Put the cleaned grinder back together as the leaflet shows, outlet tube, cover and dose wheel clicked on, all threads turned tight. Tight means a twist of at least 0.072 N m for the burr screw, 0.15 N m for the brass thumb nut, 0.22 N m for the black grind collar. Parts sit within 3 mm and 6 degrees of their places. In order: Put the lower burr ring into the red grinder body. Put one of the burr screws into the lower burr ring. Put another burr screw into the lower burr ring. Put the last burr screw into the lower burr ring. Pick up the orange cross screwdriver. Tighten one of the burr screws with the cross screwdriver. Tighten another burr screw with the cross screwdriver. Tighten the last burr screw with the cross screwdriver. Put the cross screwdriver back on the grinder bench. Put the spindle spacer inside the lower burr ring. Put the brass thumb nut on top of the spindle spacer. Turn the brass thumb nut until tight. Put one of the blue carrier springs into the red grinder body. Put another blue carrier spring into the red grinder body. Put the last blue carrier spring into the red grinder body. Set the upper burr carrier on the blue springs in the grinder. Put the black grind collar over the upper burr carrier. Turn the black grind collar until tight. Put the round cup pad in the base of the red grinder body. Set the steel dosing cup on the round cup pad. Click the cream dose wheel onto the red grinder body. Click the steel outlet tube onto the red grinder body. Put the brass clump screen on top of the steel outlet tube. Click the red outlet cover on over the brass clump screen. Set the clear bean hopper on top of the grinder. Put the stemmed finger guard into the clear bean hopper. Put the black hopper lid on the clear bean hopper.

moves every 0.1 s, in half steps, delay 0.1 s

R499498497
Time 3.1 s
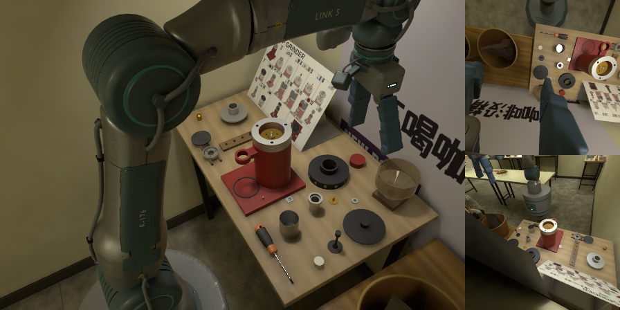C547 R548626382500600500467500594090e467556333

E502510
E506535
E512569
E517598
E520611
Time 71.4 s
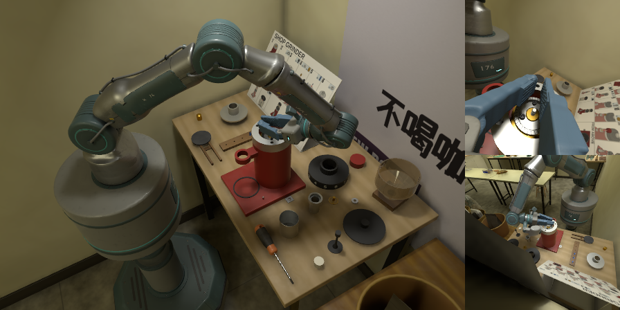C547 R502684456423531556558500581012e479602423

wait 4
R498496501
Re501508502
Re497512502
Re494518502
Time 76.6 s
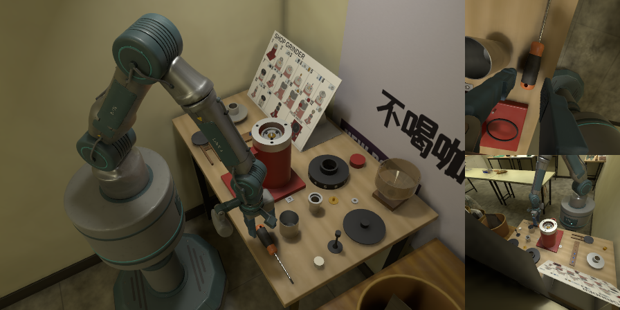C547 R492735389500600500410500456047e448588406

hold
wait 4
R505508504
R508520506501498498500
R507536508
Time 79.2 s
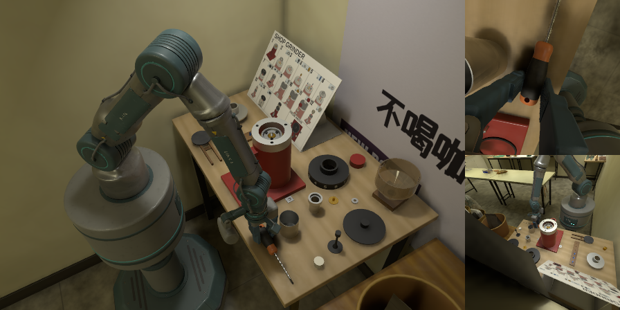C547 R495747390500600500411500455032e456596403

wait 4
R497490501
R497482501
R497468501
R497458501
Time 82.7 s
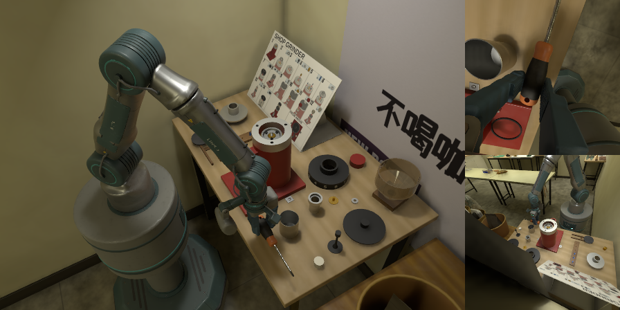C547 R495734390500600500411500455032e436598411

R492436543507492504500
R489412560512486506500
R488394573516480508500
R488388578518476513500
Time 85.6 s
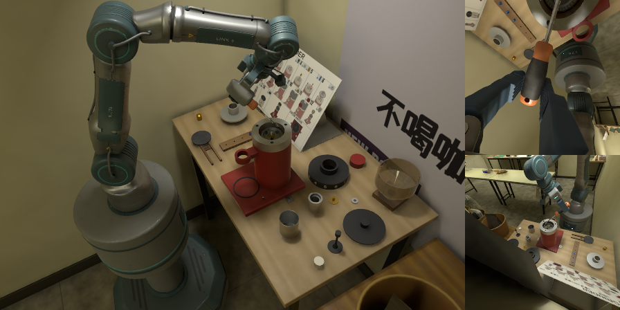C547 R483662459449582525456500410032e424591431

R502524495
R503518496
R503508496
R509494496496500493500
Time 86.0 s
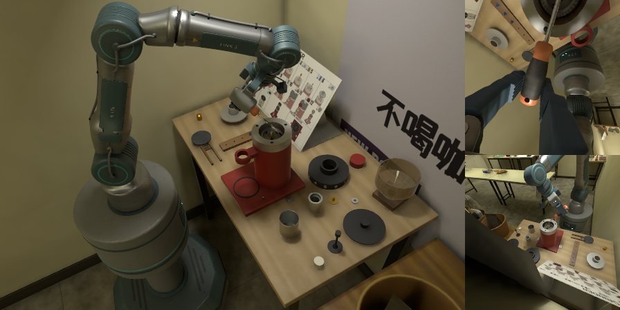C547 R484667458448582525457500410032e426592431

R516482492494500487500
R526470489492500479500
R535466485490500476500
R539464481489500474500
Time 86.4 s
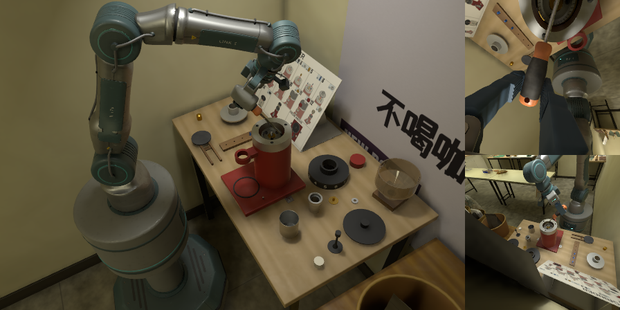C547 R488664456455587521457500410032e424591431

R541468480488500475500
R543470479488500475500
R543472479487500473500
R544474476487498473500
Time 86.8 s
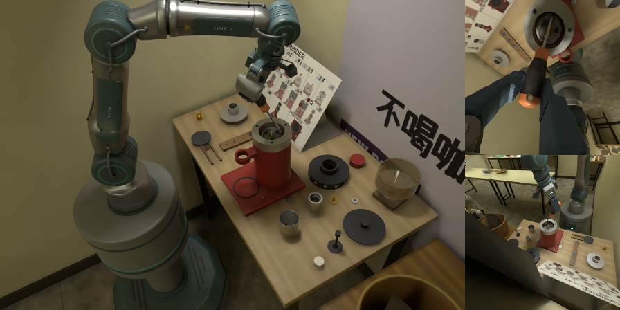C547 R495659453468594515456500410032e422591431

R544478476487500473500
R547482477487500473500
R549484476487500473500
R547488477489500474500
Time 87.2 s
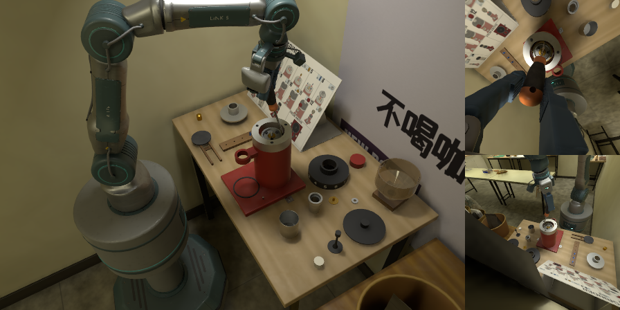C547 R504655448484599507457499410031e421590431

R540492478490500476500
R528494484491500482500
R514494491495500489500
R505496497
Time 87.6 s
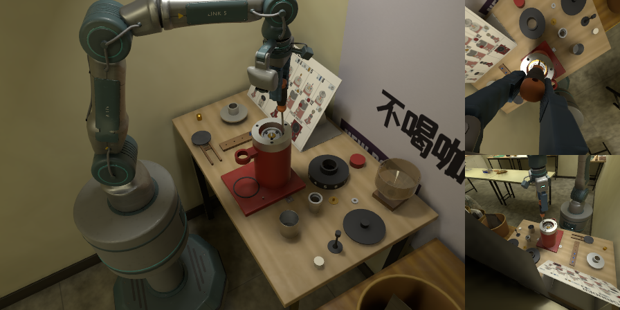C547 R513653444498600501457500410031e420590431

hold
hold
hold
R496486500499500498490
R491476504
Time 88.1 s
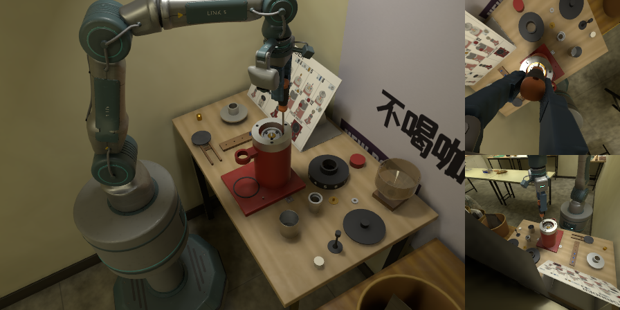C547 R514653444500600500457500410031e420590431

R485476520
R481486534
R484496532501500502500
R489498519
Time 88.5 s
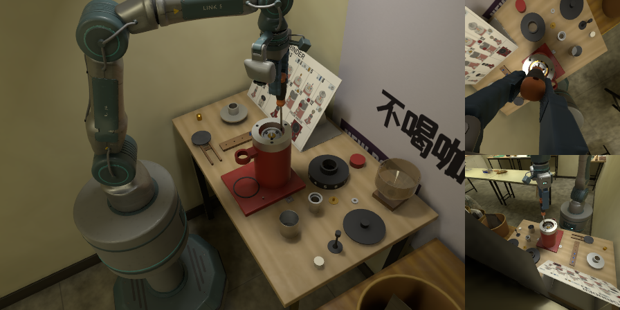C547 R512650447501600499457500410031e418590432

R495498507504500503500
hold
hold
hold
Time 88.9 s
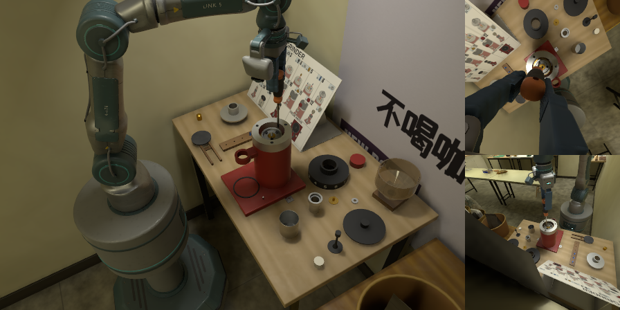C547 R511650449499600501457500410031e418590432

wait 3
R496504500
R493512499498500501500
R493516499
R494514501
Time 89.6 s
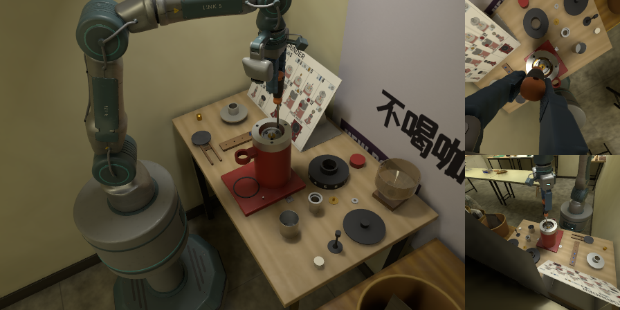C547 R510651449499600500457500410031e418590432

R496510500
R496506502500508500500
R494504505500548500500
R490504512500590500500
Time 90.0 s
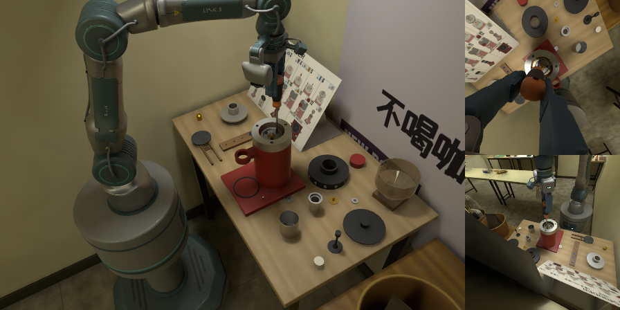C547 R510654449499600500455499411031e417589432

R491502515500618500500
R497502517500624500500
R500502517500624500500
R505500515500622500500
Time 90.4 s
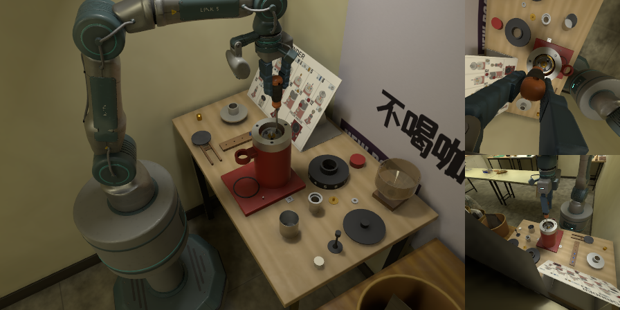C547 R509654453500600501404500472031e416589433

R506500513500622500500
R510500512502624500500
R511502510500624498500
R514502506499624498500
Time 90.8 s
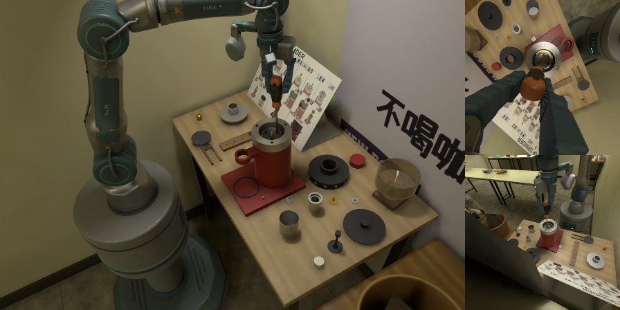C547 R510654455500600501410500544031e418590434

R514500501502624499500
R515500497501624498500
R514500494501624498500
R515500491498624500500
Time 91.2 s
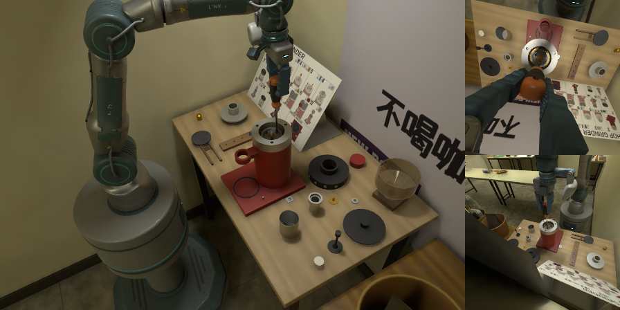C547 R514654456501600500486500599031e421591434

R512500488500624500500
R509500484500622498500
R506500482499622498500
R502500482499624498500
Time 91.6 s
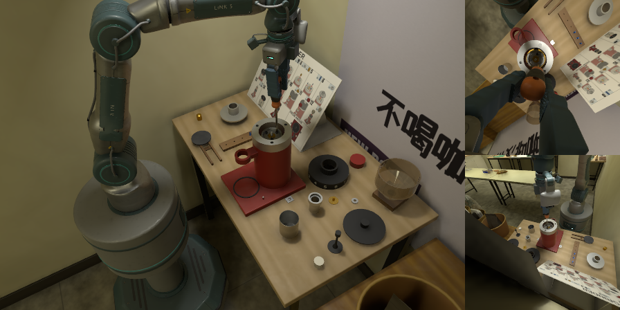C547 R516654454501600499557500582031e423591434

R498500482497624500500
R495500481498624499500
R491500482498622499500
R488500483498622500500
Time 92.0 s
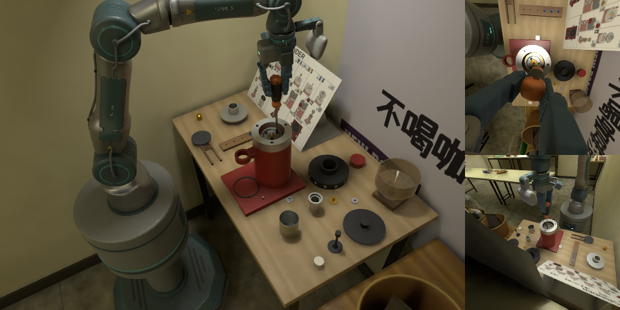C547 R517654451501600499599499511031e423591434

R485500488498624500500
R484500489498616501500
R487500494498576501500
hold
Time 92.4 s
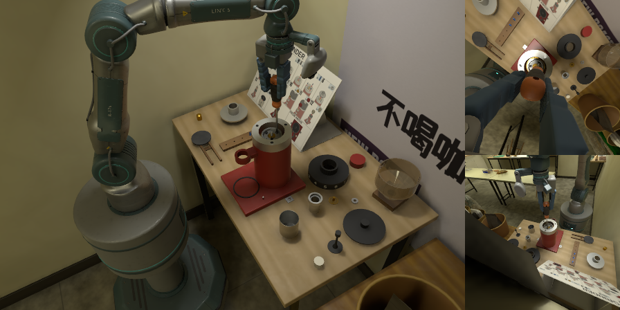C547 R514655448500600499569499428031e421591433

R496500499499506502500
R498500499499500502500
hold
hold
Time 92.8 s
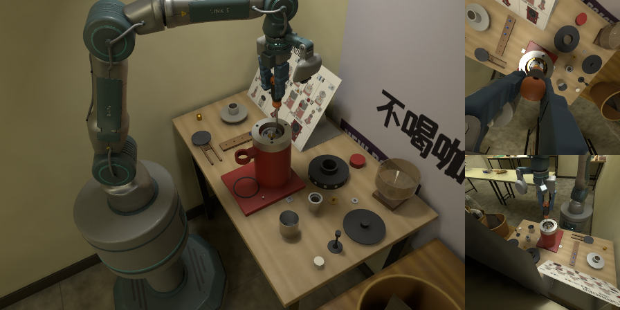C547 R514655448500600499564499423031e421591433

R496492499
R497484500499490502500
R503482503499450502500
R510490506500406500500
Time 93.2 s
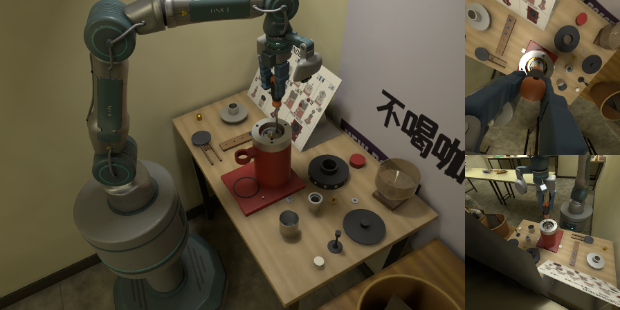C547 R514653448499600499566500424031e421591433

R511496512500380500500
R509498514500376500500
R505498515500376500500
R502498518502376500500
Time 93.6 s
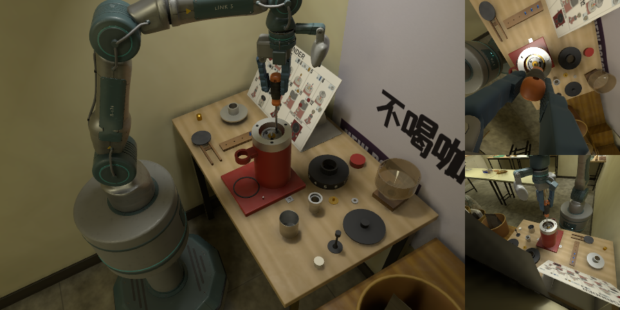C547 R516653450499600497599500488031e424591434

R498498518502374500500
R495498517502374501500
R491498516500374500500
R487496515500376500500
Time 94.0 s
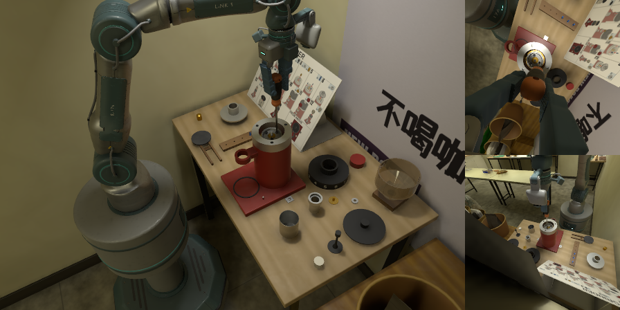C547 R517653453501600498573500568031e423591434

R484496512500374500500
R482498510501374502500
R481498506500374502500
R480498501500376502500
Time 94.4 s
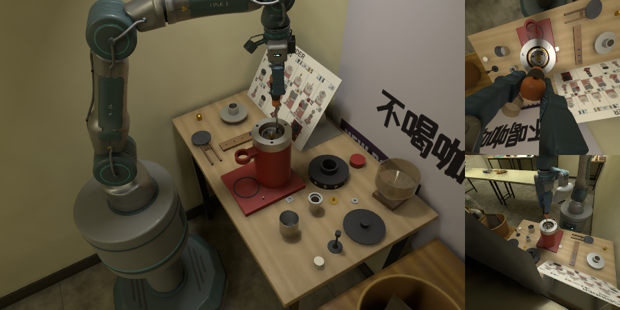C547 R514653456502600500484500599031e420590434

R478498496499376502500
R480498494500374500500
R482496490500374500500
R485496487498374501500
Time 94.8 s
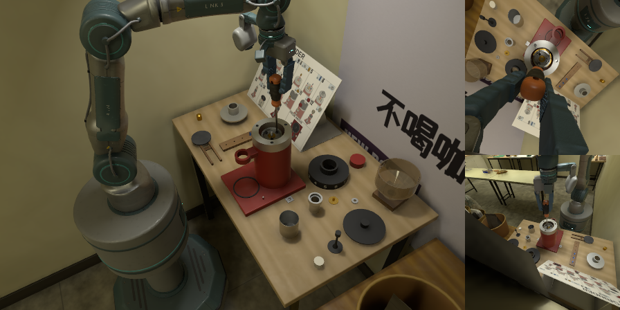C547 R510653456501600501414500552031e417589433

R488498484498374501500
R492498483498374500500
R496498482500374500500
R498498483500382500500
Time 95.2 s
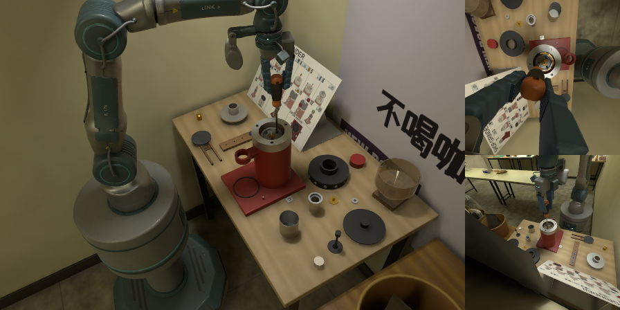C547 R509653453500600501402500478031e416589433

R499498488500424500500
R499496494498468499500
hold
hold
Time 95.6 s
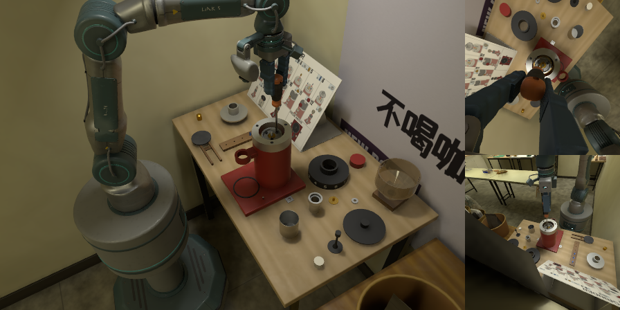C547 R509653450499600500429499430031e417589432

hold
R499498501
R499500501
R499506501500498500500
R497510503500506500500
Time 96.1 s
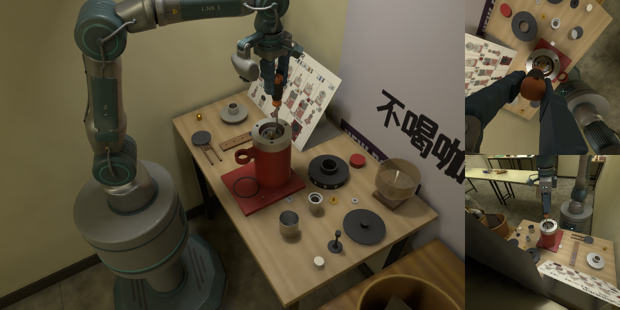C547 R509653451499600500429499430031e417589433

R496508507500548500500
R496502513501594499500
R498502516501620498500
R501502516503626499500
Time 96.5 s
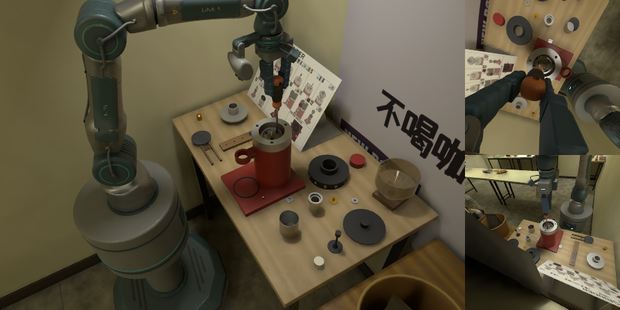C547 R509655452500600500407500464031e416589433

R506502516502626501500
R509502514502626500500
R512502512500626500500
R514502507501626497500
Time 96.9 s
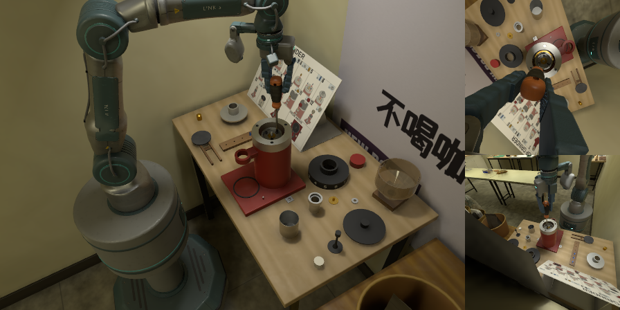C547 R510655456500600500412500547031e418590434

R514502503502628499500
R515502498501628499500
R515502495501626498500
R515502492501626498500
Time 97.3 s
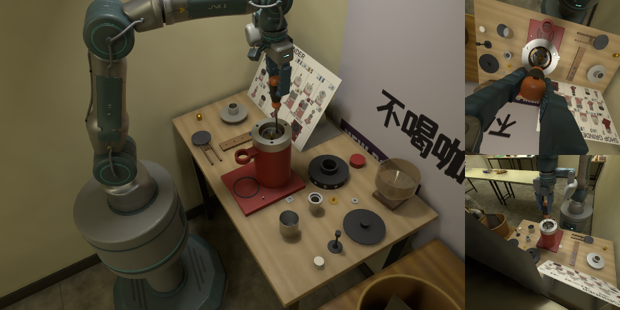C547 R513655456501600500469500595031e420590434

R513502489500626498500
R510502485500628500500
R507502483499628498500
R503502482499626498500
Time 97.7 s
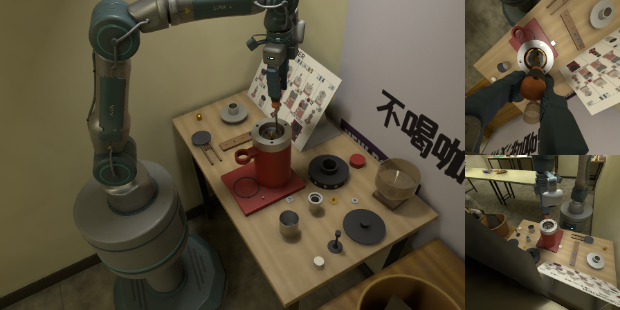C547 R516655455501600499553500585031e423591434

R499502482497626500500
R496502481497626501500
R492502482498628499500
R486502482498626500500
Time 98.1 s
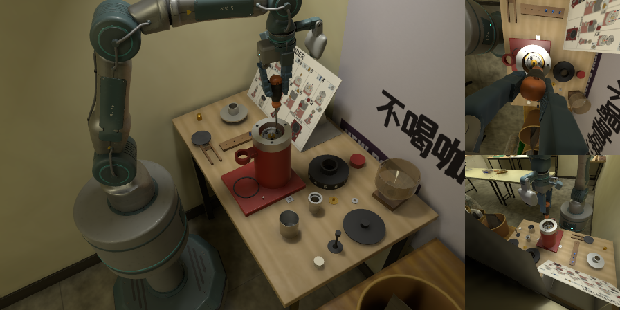C547 R517655451501600499599500514031e424591434

R485502485498626500500
R484502488498618501500
R487502493498578501500
R492502497498534501500
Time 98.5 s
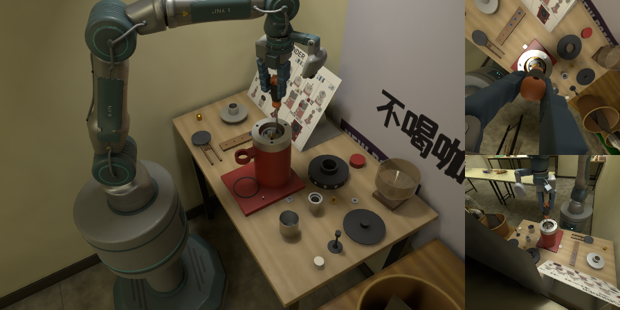C547 R514655448500600499570499429031e421591433

hold
hold
R497492497
R498484499499492502500
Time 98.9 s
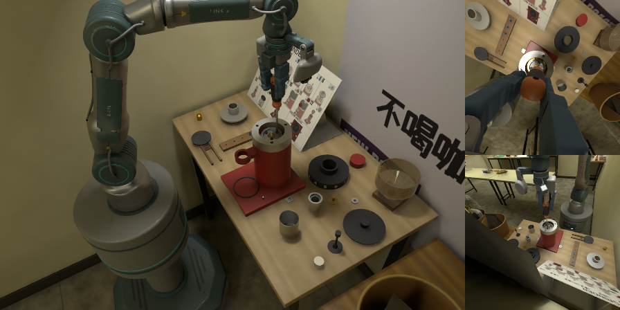C547 R514655448500600499565499424031e421591433

R503484503499452502500
R509490508500406500500
R511496512500380500500
R508496514500376500500
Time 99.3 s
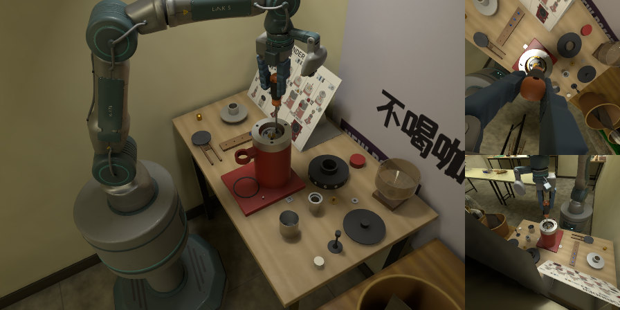C547 R515653449499600498585500448031e423591433

R505498515500376500500
R502498518500376500500
R498498518502374500500
R494498517502374501500
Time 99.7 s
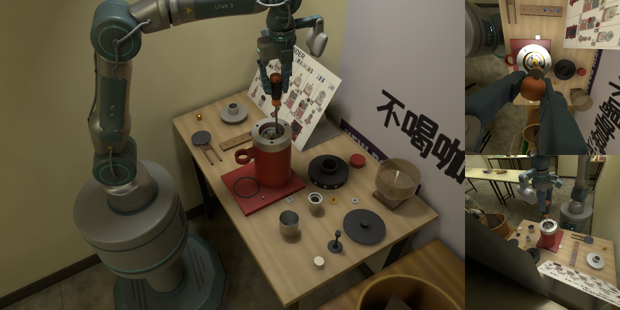C547 R517653452501600498595500531031e424591434

R491498516502374501500
R486498515500376500500
R485498513500376500500
R482496509500374500500
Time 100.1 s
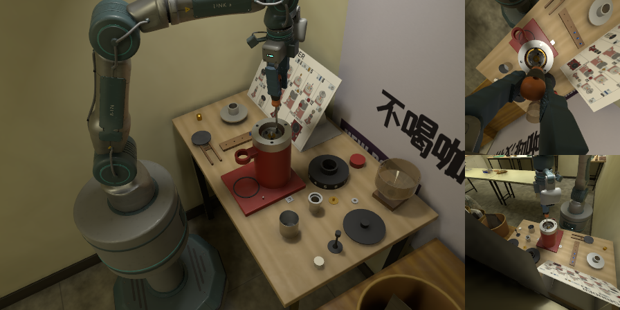C547 R516653455502600499537500593031e422591435

R480496503500374502500
R478498501500374502500
R480498497499374502500
R480498494500374500500
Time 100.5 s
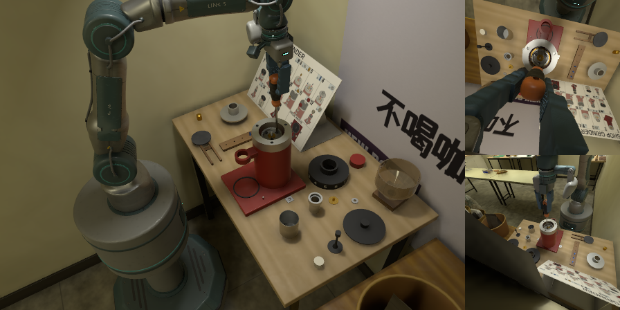C547 R512653456501600500453500588031e419590434

R483496489500376500500
R485498486498376501500
R488498484498374501500
R492498483498374500500
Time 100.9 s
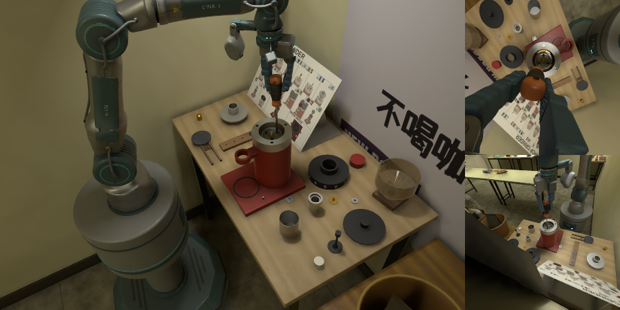C547 R509653454500600501402500521031e417589433

R496496482500374500500
R498498483500382500500
R499498488500422500500
R499498494498468499500
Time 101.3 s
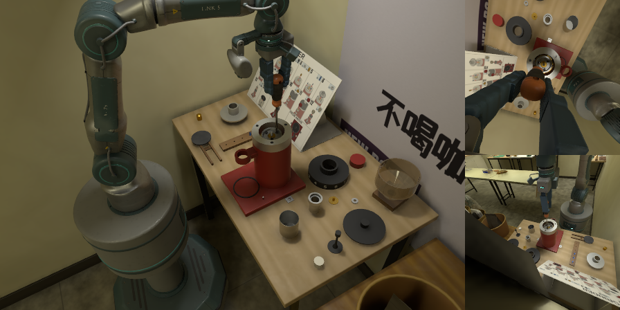C547 R509653451499600501420499440031e417589433

hold
hold
hold
R497498503500498500500
